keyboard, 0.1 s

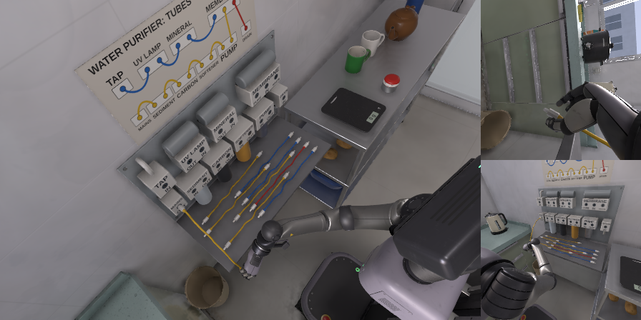R -128 1017 155, -49 87 1, -27 -14 -95, 15, tips 12 20 104, 13 59 105, 6 37 62, -8 34 55. Base. Camera 1786, -13 85 51, 99 15 0

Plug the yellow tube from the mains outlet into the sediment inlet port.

> a1
